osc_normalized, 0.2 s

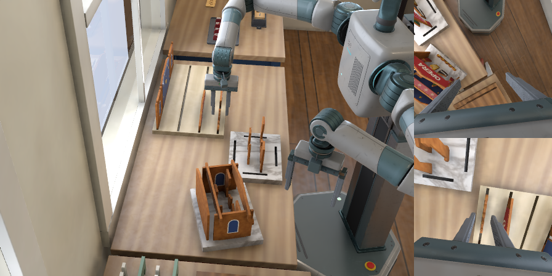R 550 -205 72, -1 0 -100, 97 -22 0, 44. L 400 446 257, 0 0 -100, -81 58 0, 128. Base. Camera 878 1407 1343, -13 -75 -65, -99 15 3

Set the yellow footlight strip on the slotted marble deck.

[0.002, 0.000, -0.002, 0.000, 0.000, 0.000, 0.31, 0.000, 0.000, 0.000, 0.000, 0.000, 0.000, -1.00, 0.000, 0.000, 0.000]
